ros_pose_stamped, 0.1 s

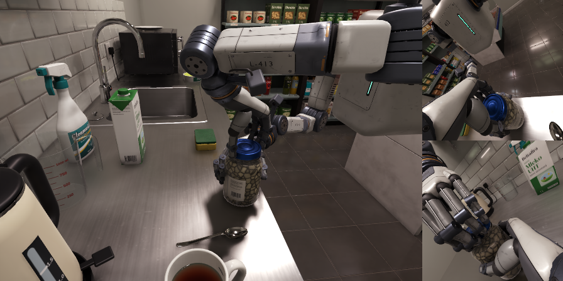R 437 157 978, 14 96 -26, 99 -15 0, 74, tips 15 3 125, 21 91 126, 4 92 125, -12 92 121, -27 91 109. L 432 157 1047, 1 -1 -100, 88 47 0, 63, tips 15 -7 125, 21 -84 125, 4 -86 125, -12 -81 121, -27 -82 109. Camera 561 574 1295, -11 -87 -48, -99 11 1
right_pose: {position: {x: 0.4368, y: 0.1569, z: 0.9781}, orientation: {x: -0.600, y: -0.517, z: -0.462, w: 0.399}}
right_gripper: {position: 0.0739}
right_thumb: {thumb_x: 0.0152, thumb_y: 0.0028, thumb_z: 0.1246}
right_index: {index_x: 0.0212, index_y: 0.0910, index_z: 0.1255}
right_middle: {middle_x: 0.0041, middle_y: 0.0924, middle_z: 0.1251}
right_ring: {ring_x: -0.0124, ring_y: 0.0921, ring_z: 0.1213}
right_little: {little_x: -0.0270, little_y: 0.0909, little_z: 0.1086}
left_pose: {position: {x: 0.4320, y: 0.1569, z: 1.0466}, orientation: {x: 0.514, y: 0.858, z: -0.002, w: 0.006}}
left_gripper: {position: 0.0629}
left_thumb: {thumb_x: 0.0149, thumb_y: -0.0070, thumb_z: 0.1246}
left_index: {index_x: 0.0208, index_y: -0.0837, index_z: 0.1252}
left_middle: {middle_x: 0.0038, middle_y: -0.0860, middle_z: 0.1252}
left_ring: {ring_x: -0.0125, ring_y: -0.0808, ring_z: 0.1214}
left_little: {little_x: -0.0273, little_y: -0.0819, little_z: 0.1089}

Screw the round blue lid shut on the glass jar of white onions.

right_pose: {position: {x: 0.4364, y: 0.1560, z: 0.9782}, orientation: {x: -0.599, y: -0.517, z: -0.461, w: 0.400}}
right_gripper: {position: 0.0592}
right_thumb: {thumb_x: 0.0160, thumb_y: 0.0496, thumb_z: 0.1166}
right_index: {index_x: 0.0206, index_y: 0.0669, index_z: 0.1244}
right_middle: {middle_x: 0.0038, middle_y: 0.0782, middle_z: 0.1235}
right_ring: {ring_x: -0.0119, ring_y: 0.0843, ring_z: 0.1214}
right_little: {little_x: -0.0269, little_y: 0.0894, little_z: 0.1093}
left_pose: {position: {x: 0.4334, y: 0.1573, z: 1.0446}, orientation: {x: 0.638, y: 0.770, z: 0.002, w: 0.006}}
left_gripper: {position: 0.0475}
left_thumb: {thumb_x: 0.0142, thumb_y: -0.0443, thumb_z: 0.1176}
left_index: {index_x: 0.0200, index_y: -0.0643, index_z: 0.1232}
left_middle: {middle_x: 0.0046, middle_y: -0.0745, middle_z: 0.1242}
left_ring: {ring_x: -0.0124, ring_y: -0.0754, ring_z: 0.1206}
left_little: {little_x: -0.0273, little_y: -0.0817, little_z: 0.1089}
